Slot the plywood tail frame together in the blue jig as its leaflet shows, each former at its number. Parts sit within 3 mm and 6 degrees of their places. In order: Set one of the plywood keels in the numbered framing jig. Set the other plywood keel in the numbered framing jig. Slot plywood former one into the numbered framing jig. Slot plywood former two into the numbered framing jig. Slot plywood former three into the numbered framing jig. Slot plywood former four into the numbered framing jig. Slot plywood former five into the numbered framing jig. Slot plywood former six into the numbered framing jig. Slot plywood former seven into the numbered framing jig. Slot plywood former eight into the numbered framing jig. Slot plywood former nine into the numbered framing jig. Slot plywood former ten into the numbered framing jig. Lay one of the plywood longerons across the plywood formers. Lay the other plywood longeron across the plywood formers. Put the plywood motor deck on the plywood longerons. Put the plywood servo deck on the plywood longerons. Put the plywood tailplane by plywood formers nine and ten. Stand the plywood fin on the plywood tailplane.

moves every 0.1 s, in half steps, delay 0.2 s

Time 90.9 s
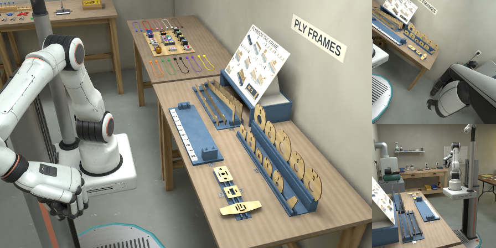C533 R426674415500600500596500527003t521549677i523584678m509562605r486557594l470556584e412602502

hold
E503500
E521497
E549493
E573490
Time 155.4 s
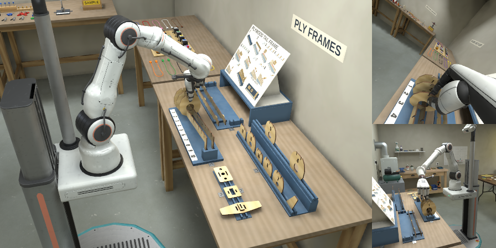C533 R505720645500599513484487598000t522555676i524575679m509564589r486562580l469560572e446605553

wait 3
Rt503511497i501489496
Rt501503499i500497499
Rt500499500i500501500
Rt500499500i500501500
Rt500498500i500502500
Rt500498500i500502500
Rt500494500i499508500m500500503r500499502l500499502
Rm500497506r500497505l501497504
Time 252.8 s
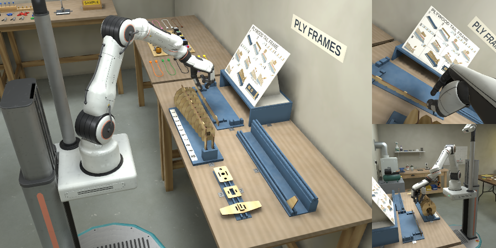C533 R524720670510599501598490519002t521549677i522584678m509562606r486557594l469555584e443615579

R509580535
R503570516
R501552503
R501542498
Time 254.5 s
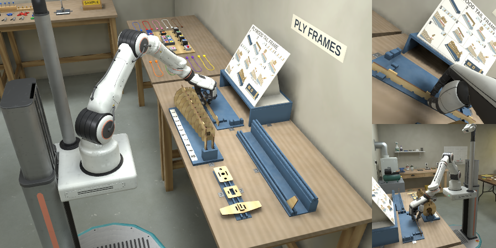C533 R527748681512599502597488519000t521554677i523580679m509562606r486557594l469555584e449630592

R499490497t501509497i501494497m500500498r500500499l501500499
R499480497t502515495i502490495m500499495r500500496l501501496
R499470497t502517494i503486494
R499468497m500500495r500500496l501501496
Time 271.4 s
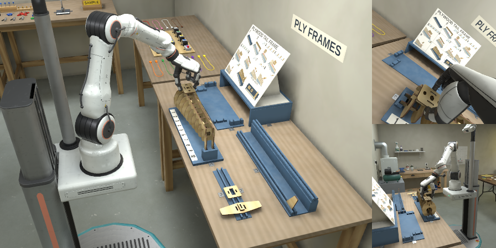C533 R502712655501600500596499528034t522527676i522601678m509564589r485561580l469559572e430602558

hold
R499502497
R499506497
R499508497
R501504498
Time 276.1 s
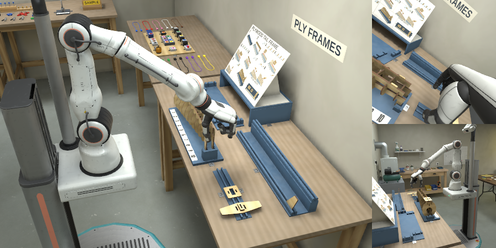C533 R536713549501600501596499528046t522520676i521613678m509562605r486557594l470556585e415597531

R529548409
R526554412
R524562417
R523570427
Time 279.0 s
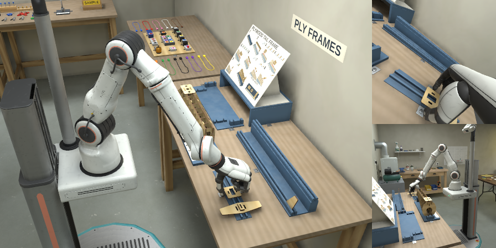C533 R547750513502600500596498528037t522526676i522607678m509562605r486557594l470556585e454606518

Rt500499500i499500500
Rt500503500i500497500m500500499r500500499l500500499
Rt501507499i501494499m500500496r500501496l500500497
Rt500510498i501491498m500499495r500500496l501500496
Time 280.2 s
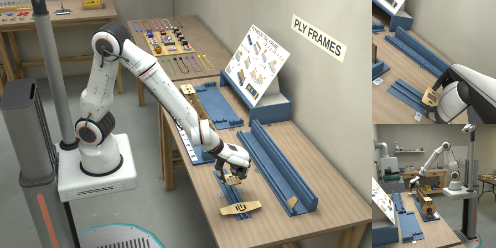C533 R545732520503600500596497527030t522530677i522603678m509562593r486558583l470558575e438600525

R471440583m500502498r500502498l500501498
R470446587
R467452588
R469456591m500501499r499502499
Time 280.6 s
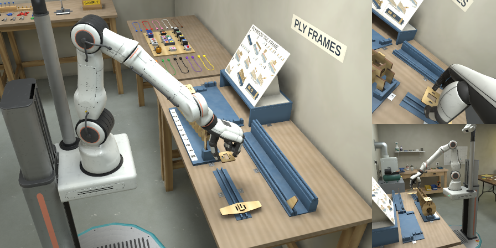C533 R540720535503600499596497527031t522530677i522603678m509563590r486560580l469559573e426597530

R467460595
R467462596
R467466596501500503500
R467470596
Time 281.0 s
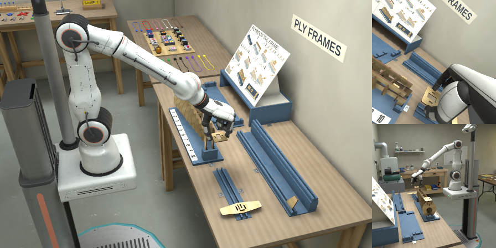C533 R533711555503600499596497528032t522530677i522603678m509564589r485561579l469559572e413597530

R466472598
R466476598
R466480598
R466482598
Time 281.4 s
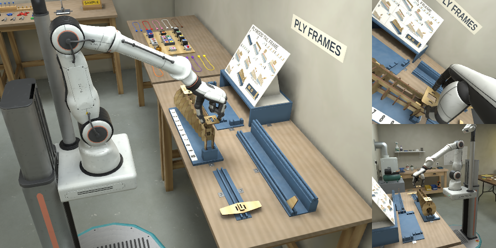C533 R526704576503600499596498527032t522530677i522603678m509564589r485561579l469559572e408597527

R466486598
R465490600
R466494598
R466500598
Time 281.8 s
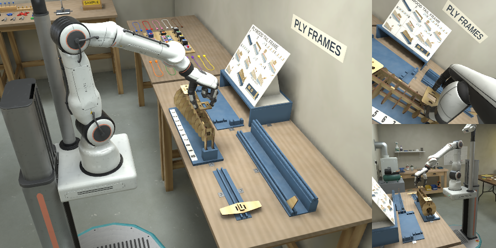C533 R518700601503600499596498527032t522530677i522603678m509564589r485561579l469559572e412597527

R467508596
R473520579
R481532549
R490536522
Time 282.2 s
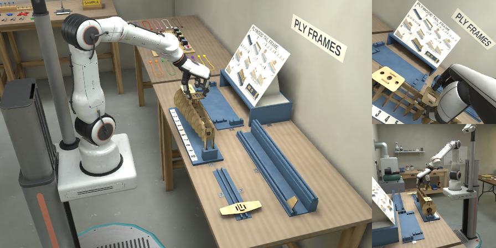C533 R512701620502600499596498527032t522530677i522603678m509564589r485561579l469559572e418597533

R498528506
R499516497
R499506496
hold
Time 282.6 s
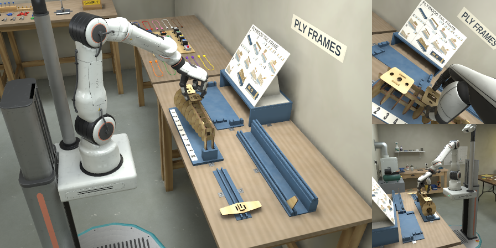C533 R510708625502600499596498528032t522530677i522603678m509564589r485561579l469559572e423597538

hold
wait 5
R499504497502500501500
R498510495
R498514495
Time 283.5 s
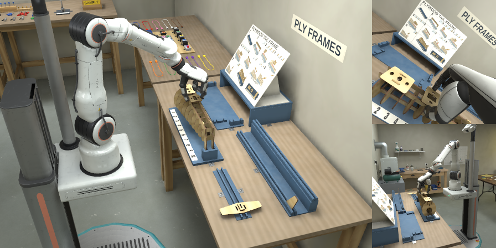C533 R510708625502600500596498528032t522530677i522603678m509564589r485561579l469559572e423597538

R499512497
R501508498
hold
hold
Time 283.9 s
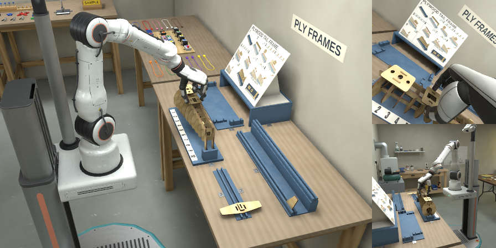C533 R510711625502600501596498528032t522530677i522603678m509564589r485561579l469559572e423597539

R499498497
hold
R499502497
R499506497
R499508497
R499506497
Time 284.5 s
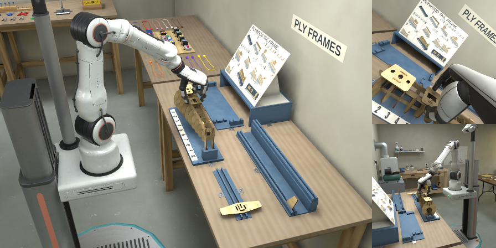C533 R510712625502600501596498528032t522530677i522603678m509564589r485561579l469559572e423597539

hold
hold
Rt500505499i500495499
Rt500499500i500499500
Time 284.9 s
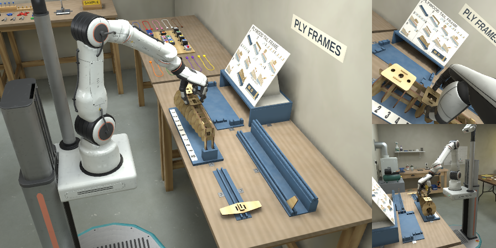C533 R510713625502600501596498528032t522530677i522603678m509564589r485561579l469559572e424597540

Ri500501500
Rt500499500i500502500
Rt500498500i500502500
Rt500497500i500503500
Rt500492500i500507500m500498506r500497504l501498503
R501498498t500492500i500507500m500499508r501496505l501497505
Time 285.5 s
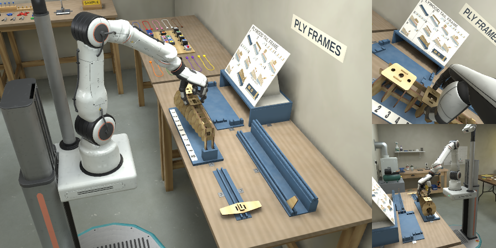C533 R510713625502600501596498528035t521528677i521605678m509564589r485561579l469559572e424598540

Rm500500508r500497509l501497508
Rt500498500m500500509r500499507
Rm500499507r500499505l500500504
Rm500499506r500500503l501500502
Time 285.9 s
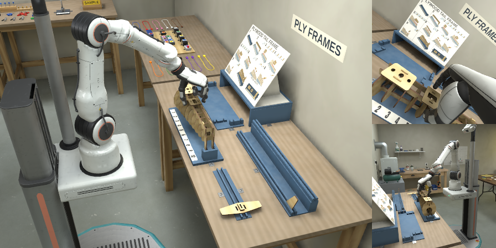C533 R510713625502600501596498528047t521520677i521613678m509563598r486557587l469556579e424598540

R499490497r500500503l501500502
R499474497r500500503l501500502
R501460490500502500500l500500502
R507454475500506500500
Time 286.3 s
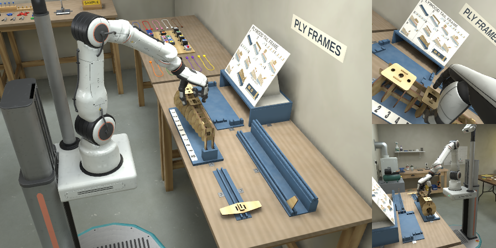C533 R510713625502600501596498528046t521520677i521613678m509562605r486557591l470556582e424597540

R513458450500516500500
R521468421500526500500
R525482403500532500500
R528494395500534500500
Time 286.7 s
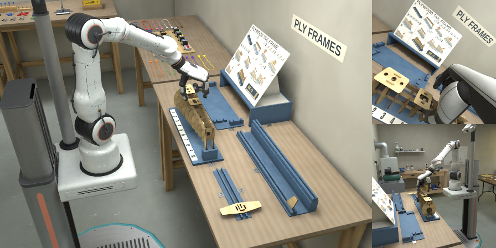C533 R511704619502600501598498522046t521520677i521613678m509562605r486557593l469556584e420597534

R528502395498534499500
R528508395497536501500
R527512397497536501500
R528514395496536499500
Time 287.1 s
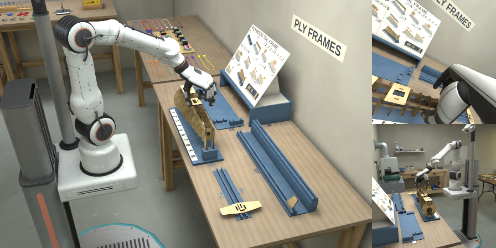C533 R518702595502600502600498494046t521520677i521613678m509562605r486557593l469556584e413597527

R528516395496534499500
R528518395496534499500
R530520396496536499500
R527524397496536499500
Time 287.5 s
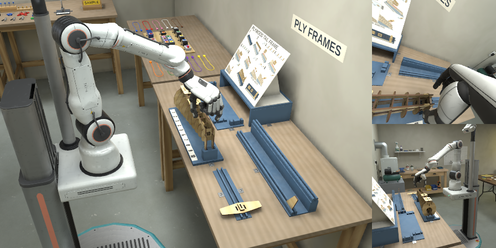C533 R523705575501600501596499471046t521520677i521613678m509562605r486557593l469556584e411597527

R526526399496534499500
R527526397498534499500
R528528400498534499500
R528530400496534499500
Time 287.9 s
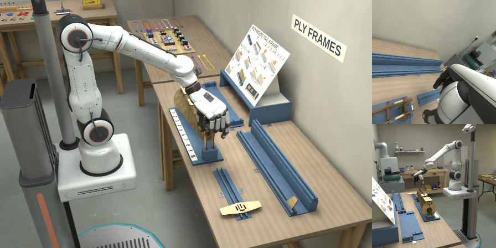C533 R530710550501600501583499445046t521520677i521613678m509562605r486557593l469556584e415597530

R526532399496534499500
R526534401496534499500
R528536402496534499500
R527540404496534499500
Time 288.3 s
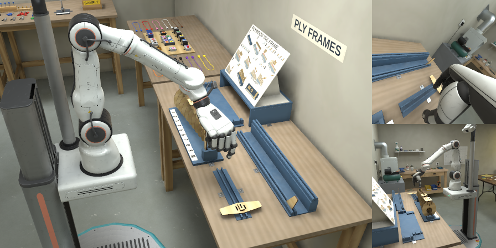C533 R535716531501600501569500428046t521520677i521613678m509562605r486557593l469556584e422597532

R527542404496532499500
R524546407496530499500
R522552410496530499500
R522560417496530499500
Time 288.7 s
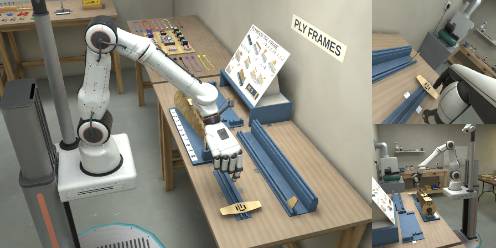C533 R540724510501600500549500413046t521520677i521613678m509562605r486557593l469556584e436599532

R519562433496524499500
R511558455496514499500
R505546479496508499500
R500532494
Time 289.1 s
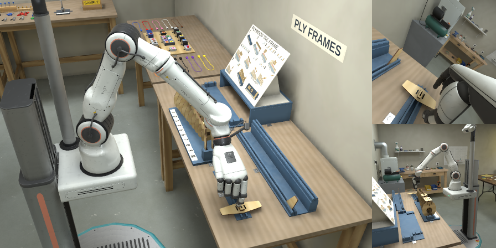C533 R545738491500600500529500404046t521520677i521613678m509562605r486557593l469556584e456606527

R500520500
hold
hold
hold
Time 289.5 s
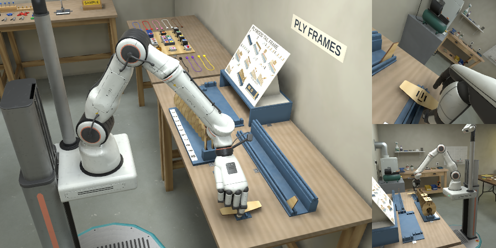C533 R546744490500600498527498404046t521520677i521613678m509562605r486557593l469556584e459608527

hold
hold
R497500501
hold
R497498501
R497498501
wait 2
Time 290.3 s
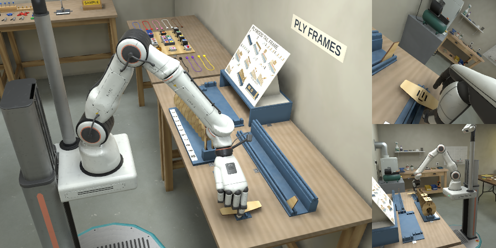C533 R546745490501600498527498404046t521520677i521613678m509562605r486557593l469556584e460608527

R497506501t500506500i500495500
R497512503500498500500
R497516503t500505500i500495500
R497516501l501500500
R498514499t500505499i500494499m500500497r500501498l501500498
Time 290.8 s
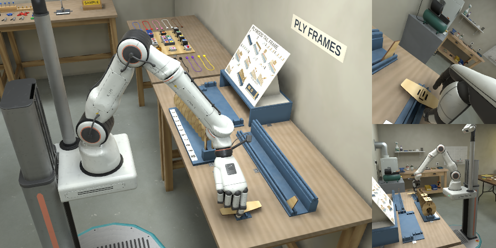C533 R546747490500600498528498404039t521525677i521609678m509562605r486557593l469556584e461609527

R498508499t500501500i500498500m499500500r500500501l501500500
R498504499m500500501r500500501
Ri500502500m500500502
hold
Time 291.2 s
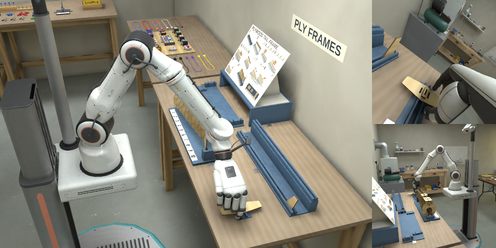C533 R546749490500600498528498404034t521528676i521604678m509562604r486557593l470556583e462609527

hold
Rt500503500i500498500
Rt500506500i500496500
hold
Rt500505500i500496500
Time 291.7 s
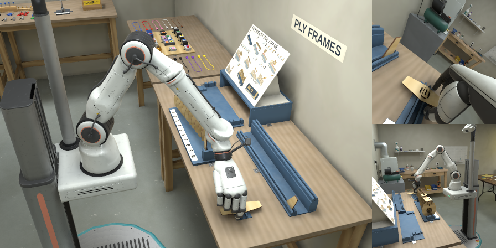C533 R546750490500600498528498404034t521528677i522605678m509562606r486557594l470556584e462609527

Rt500504500i500496500
Rt500504500i500496500
Rt500504500i499496500
Rt500504500i499496500
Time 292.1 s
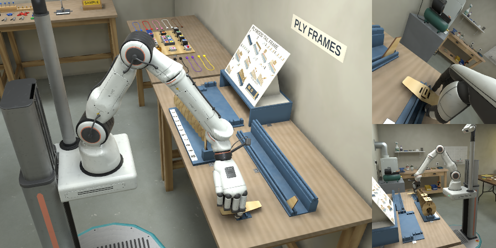C533 R546750490500600498528498404025t521534677i522600678m509562605r486557594l470556584e462609527

Rt500500499i499500500
Rt500505499i501495499m500500499r500500499l500500499
Rt501510498i502490498m500499495r500500496l500500496
Rt501513497i502487497l501500496
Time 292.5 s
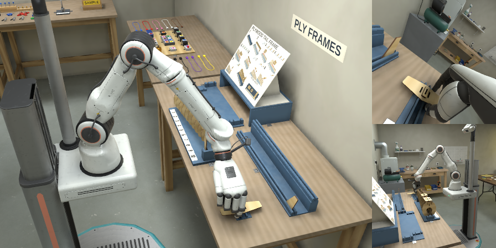C533 R546750490500600498528498404023t521536676i521599678m509562605r486557594l470556584e462609527

R497494501m500500495r500500496l501501496
R494474511t501513497i501487497m500500495r500500496l501501496
R490450524r500500496
R481436549m500500496r500501496l500501497
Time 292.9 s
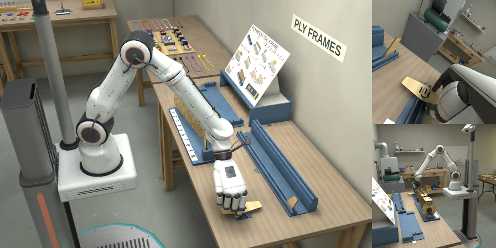C533 R545749491500600498528498404020t522538676i522598678m509561599r486557589l470556580e462609527

R474434569m500500496r500501496l500501497
R469436583502500501500
R468440586503500499500m500501496r499501496l500501497
R466444588
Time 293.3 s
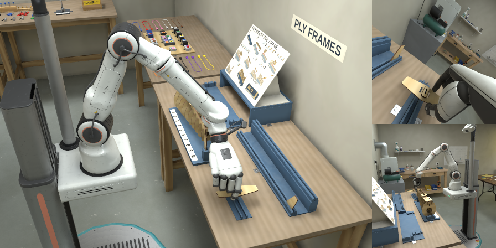C533 R541736502501600498528497404020t522538676i521597678m509561594r486558584l470558575e452604531

R467448590
R466450592m500502498r500502499l500501499
R467452590504500501500
R466452592
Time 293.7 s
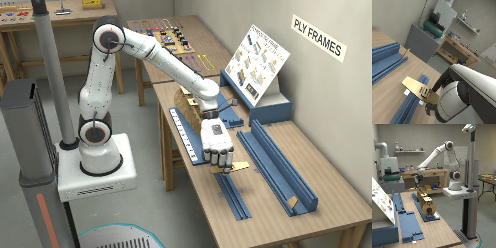C533 R535724522503600498527497404021t522538676i521597678m509562590r486558581l469559573e439600535

R466454592502500501500t500512497r499502499
R466456594
R466458594504498501500
R466460594
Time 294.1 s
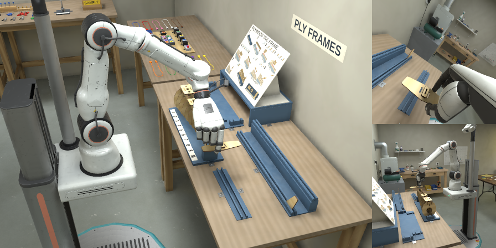C533 R528713542504600498527497404022t521538676i521597678m509564589r486561580l469560572e431598537

R467462596504500501500
R467470596
R466480592502500501500
R473500573
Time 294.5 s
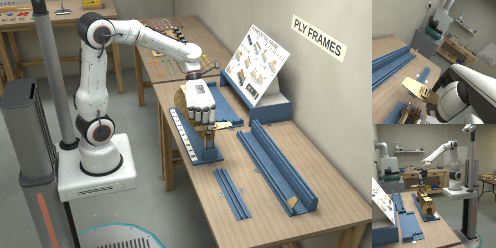C533 R520705563505600499527497404022t521538676i521597678m509564589r485561579l469560572e428598539

R484518547
R493526521504500501500
R498522506
R499512497
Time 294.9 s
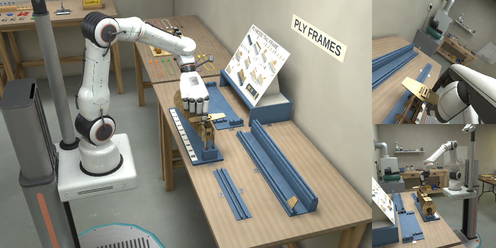C533 R516706577505600498527497404022t521538676i521597678m509564589r485561579l469560572e431599544

hold
hold
hold
hold
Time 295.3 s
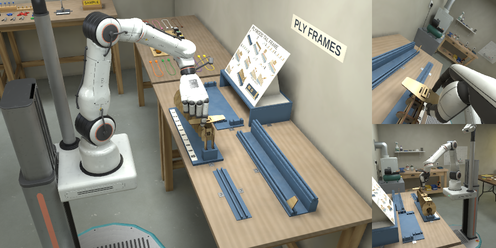C533 R515708577505600500527498404022t521538676i521597678m509564589r485561579l469560572e431599545

hold
hold
R501500496
hold
R499498497
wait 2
